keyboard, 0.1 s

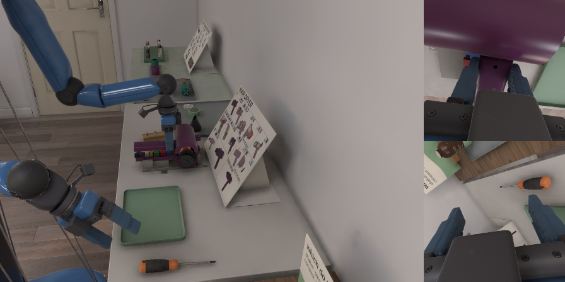R -198 588 626, 69 72 10, -72 65 24, 94. L -149 687 1209, 1 100 -1, 13 -1 -99, 44. Base. Camera 802, 0 49 87, 100 -1 0

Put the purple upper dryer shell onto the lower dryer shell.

L> w2 x10
